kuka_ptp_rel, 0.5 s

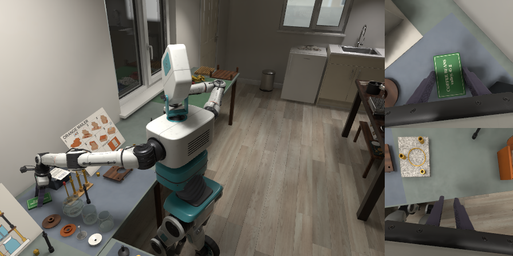R joints 118 68 -106 132 -82 87 -117, 358 -263 211, 13 0 -99, 0 -100 0, 28. L joints 83 37 -115 34 -89 63 -103, 609 544 15, 9 33 -94, 96 -27 0, 74. Torso joints 355. Base. Camera -653 801 1064, 53 -68 -51, -78 -62 1

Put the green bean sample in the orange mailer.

R: PTP_REL {A1 0.00, A2 0.18, A3 -0.01, A4 0.10, A5 -0.05, A6 -0.01, A7 -0.07}
L: PTP_REL {A1 10.81, A2 5.09, A3 -0.41, A4 9.98, A5 -2.48, A6 8.19, A7 1.96}
L: GRIP(69.5)
